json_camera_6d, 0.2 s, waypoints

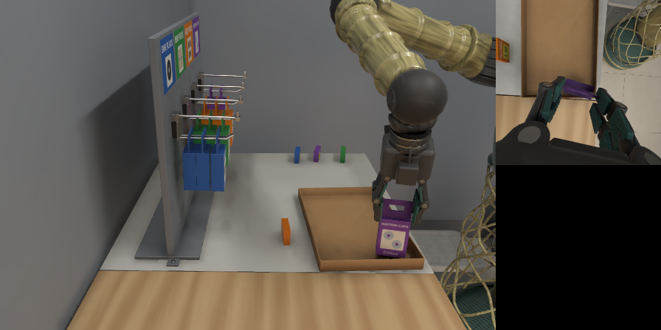R 276 79 839, 7 80 60, 97 8 -22, 55. Camera 522, -1 -92 -38
{"arm": {"position": [0.276, 0.079, 0.839], "rotation": [0.221, -0.600, 0.769, 0.973, 0.079, -0.218], "gripper": 0.055}}

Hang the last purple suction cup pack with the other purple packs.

{"arm": {"position": [0.271, 0.042, 0.835], "rotation": [0.307, -0.591, 0.746, 0.947, 0.113, -0.300], "gripper": 0.053}}
